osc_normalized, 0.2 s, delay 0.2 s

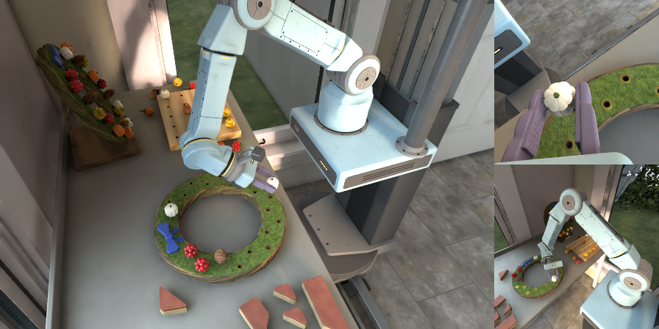R 389 219 80, -75 43 -50, 50 87 1, 29. Base. Camera 644 758 724, -25 -68 -69, -94 34 0

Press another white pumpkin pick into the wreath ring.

[0.005, -0.001, -0.013, 0.000, 0.000, 0.000, 1.00, 0.000, 0.000, 0.000]
